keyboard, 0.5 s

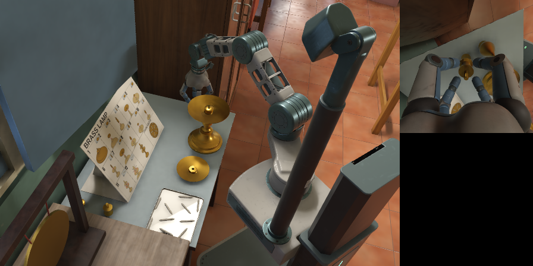R 64 1125 1302, 0 100 -1, 14 -1 -99, 47, tips 0 -33 157, 33 0 158, 0 33 157, -33 0 158. Base. Camera 1217, 5 72 69, 100 -7 0

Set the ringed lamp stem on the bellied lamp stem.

> f19
